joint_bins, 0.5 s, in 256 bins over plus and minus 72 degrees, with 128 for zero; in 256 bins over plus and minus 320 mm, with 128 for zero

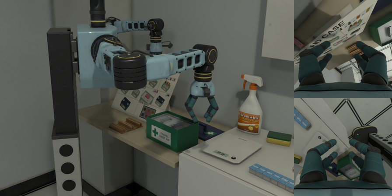R joints 73 89 -71 122 -89 92 42, 375 -370 252, 0 0 -100, -99 17 0, 29, tips 19 -23 131, 19 23 131, -19 23 131, -19 -23 131. L joints 109 80 -100 129 -82 94 -45, 365 287 289, 1 -1 -100, -8 -100 1, 59, tips 18 38 131, 19 -38 131, -19 -38 131, -19 38 131. Torso joints 773. Base. Camera -28 -1387 669, 19 93 -31, 98 -20 0

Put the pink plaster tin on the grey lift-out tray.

128 128 128 128 128 128 128 67 128 128 128 128 128 128 128 128 128 128 128 128 126 150 135 122 125 137 176 136 128 128 128 128 128 128 128 128 128 128 128 128 128 128 128 128
